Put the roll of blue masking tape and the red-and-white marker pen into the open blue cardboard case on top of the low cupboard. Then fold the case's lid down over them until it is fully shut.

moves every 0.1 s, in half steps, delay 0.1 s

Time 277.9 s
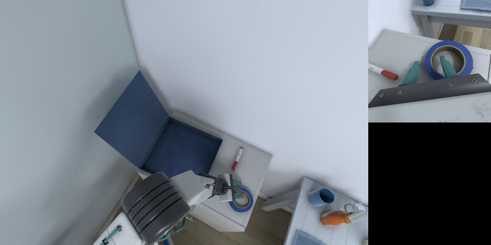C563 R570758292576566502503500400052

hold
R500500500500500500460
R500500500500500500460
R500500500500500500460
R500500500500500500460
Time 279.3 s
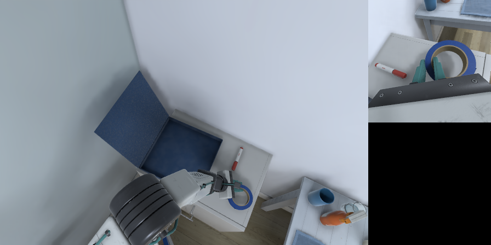C563 R567747294576565502503501400019

R491484505
R497494503
hold
hold
R482498516
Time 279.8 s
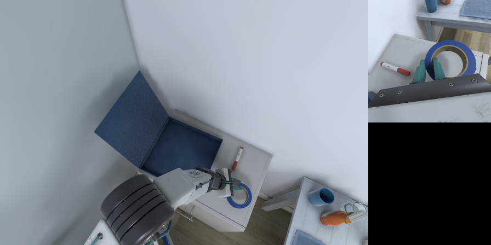C563 R566746295576565502503501400019

R461498532500498500500
R442500549497492500500
R430500560497488500500
R422500566500486500500
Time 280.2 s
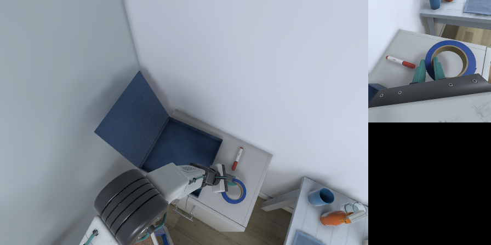C563 R556745303575565505507499400019

R422500566500484500500
R425498566500484500500
R425498566500484500500
R424500565500484500500
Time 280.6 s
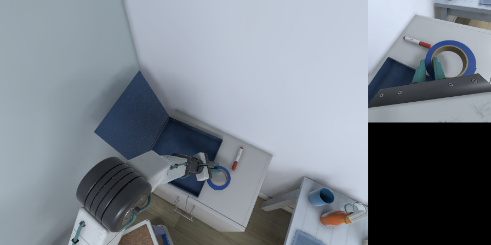C563 R537745319574565514519500402019

R422502566500484500500
R424508565501484501500
R427516562500486500500
R443534550500490500500
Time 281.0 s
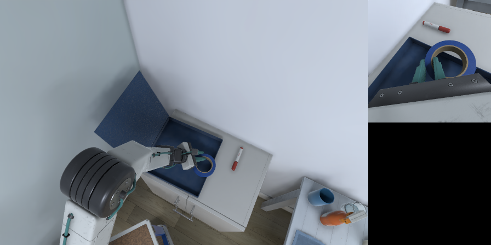C563 R522747332572565522529500404019

R460550536500492500500
R481546517
R493534504500500500525
R500518500
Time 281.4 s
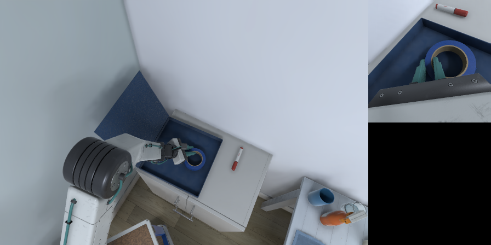C563 R515756339572565525533500406019

R500504500
hold
hold
hold
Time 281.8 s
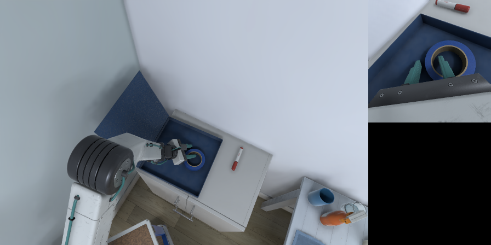C563 R515757339572565525533500406044

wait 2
R500474500
R501444499501498501500
R507422496498492504500
R517414493492486509500
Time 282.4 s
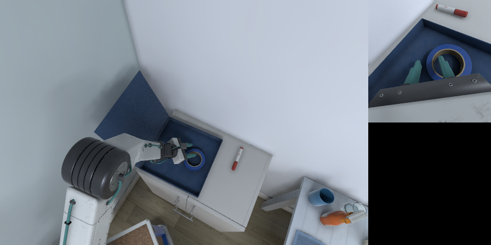C563 R515747338570566526535500406044

R532422488488480516500
R547440480488476519500
R561460475489472518500
R568476471492470518500
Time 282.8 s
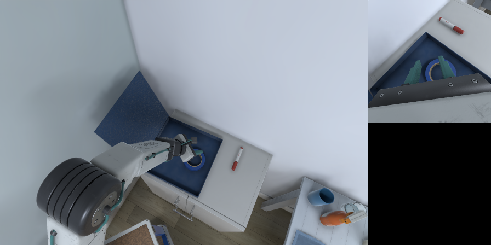C563 R523734335558576530549498413044

R573490470498468515500
R574498472502466509500
R557504476502474506500
R538502485504484502500
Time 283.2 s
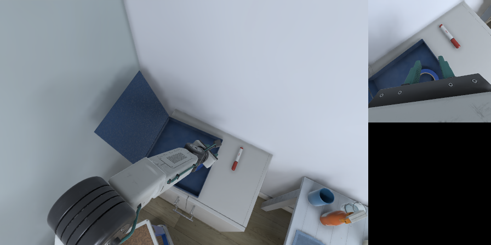C563 R539733329542581541568502427044

R527498492506488498500
R527500492507488496500
R527500492507488496500
R530502489507486496500
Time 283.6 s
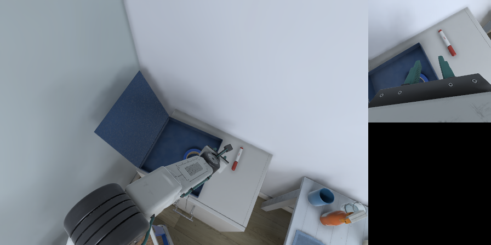C563 R545733327537579548575505434044

R546504483509480492500
R564508478515476487500
R569514476517476483500
R564524478515480481500
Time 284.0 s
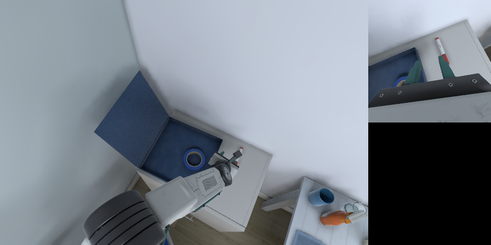C563 R556734323535572561585504447044

R545536484508488488500
R523538490503494495500
R507522496
R501506499500500500500
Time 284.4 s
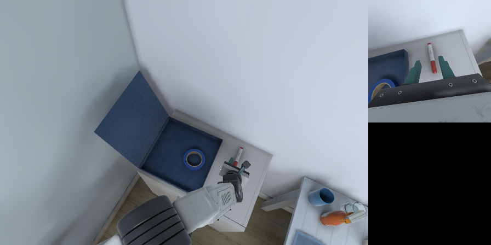C563 R565741320534565567589500455044

hold
hold
R506522516
R516546534
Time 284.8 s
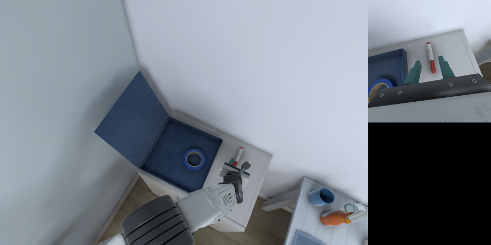C563 R565742320535565567589500454044

R523566544
R526568547
R519558539
R513536526
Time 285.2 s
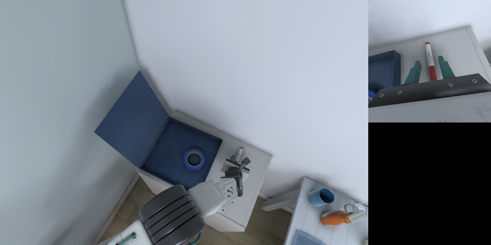C563 R570756330534566567589500455044

R506516513
hold
hold
R500498500500500500460
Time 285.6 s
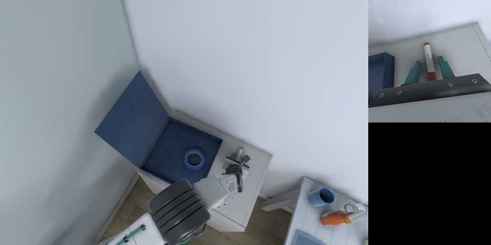C563 R571759332534566567589500455044

R500500500500500500460
R500500500500500500460
hold
hold
R500498500500500500485
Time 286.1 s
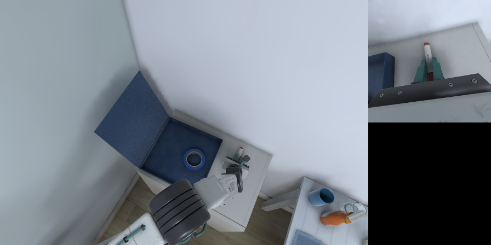C563 R571760332534566567589500455014

R499496499
R497484500
R493470501
R484456500
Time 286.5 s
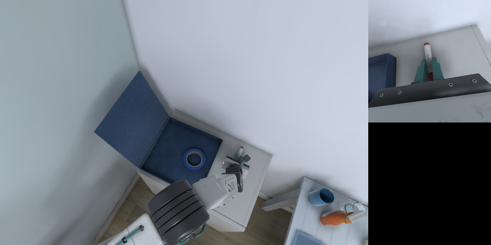C563 R570756332534566567589500455014

R477450501
R479456503
R483472502
R490484501
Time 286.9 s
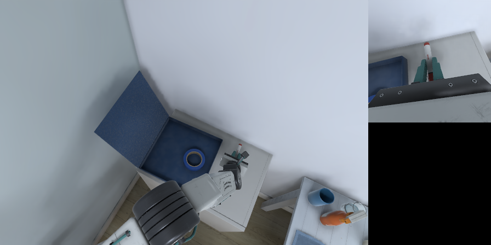C563 R566747333534566567589500454014

hold
hold
hold
R475500508500498500500
R448500520500496500500
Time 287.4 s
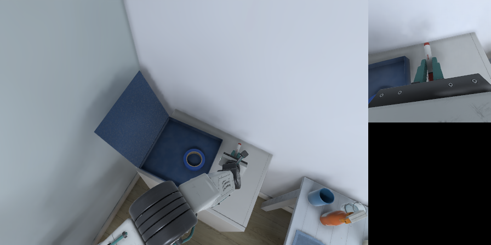C563 R564747333534566567589500455014

R423498528500490500500
R407500534500484500500
R399500537500482500500
R399500537500480500500
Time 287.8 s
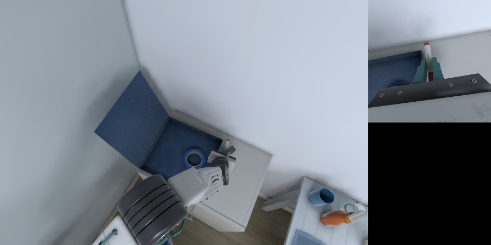C563 R544746340527566570593500464014

R399500537501480501500
R399500537501480501500
R396500536500480500500
R397502535500480500500
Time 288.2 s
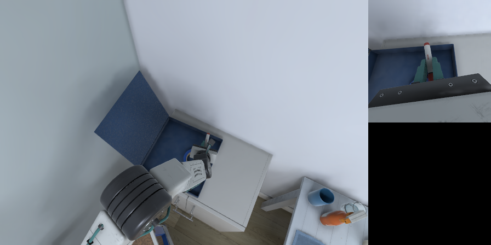C563 R522747349517566574598500478014

R399506537500480500500
R403514535501482501500
R420534528501486501500
R442550519500492500500
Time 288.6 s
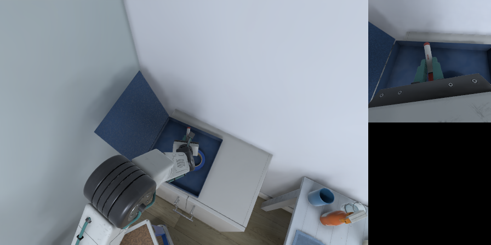C563 R501750356507565575600500491014

R470548511500496500500
R490534504500498500522
R499518499
hold
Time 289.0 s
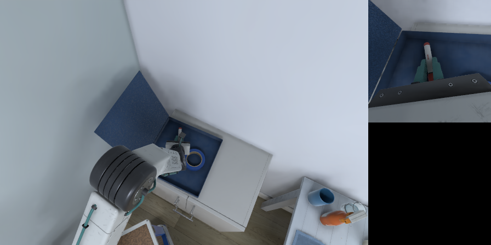C563 R497758357505566575600500493014

R500500500
hold
hold
hold
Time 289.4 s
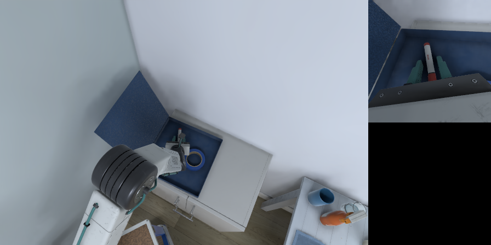C563 R497759357505566575600500493036

hold
R500472497
R495444494501500499500
R484422491501502499500
R472412490500504500500
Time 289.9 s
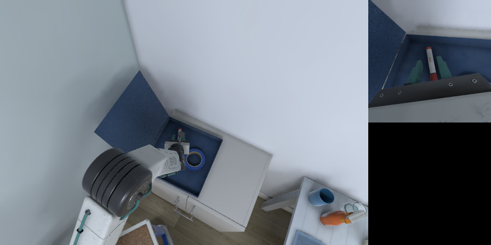C563 R496748356506565576600499492036

R461406489497508503500
R453410489494512505500
R445414490494512505500
R443416490494512505500
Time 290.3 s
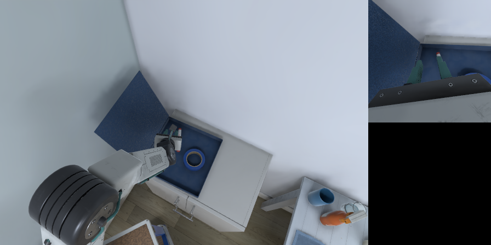C563 R486728354510567573599502485036

R441418491494514505500
R438418491497514505500
R437420492498514504500
R437420492500514506500
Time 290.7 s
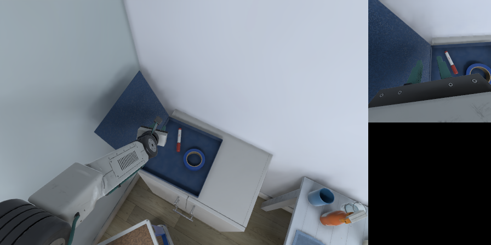C563 R472710352516570570596505474036

R438420494500514506500
R440418492501514504500
R438418491504514504500
R437420492505516506500
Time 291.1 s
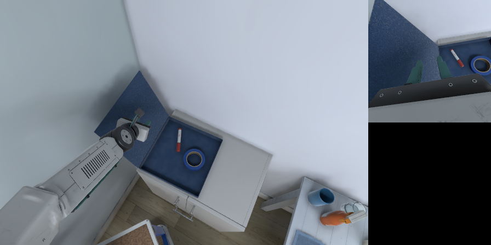C563 R459691350520570569593509463036

R435422496507516507500
R431424500507514507500
R425432505505508506500
R420446512505502506500
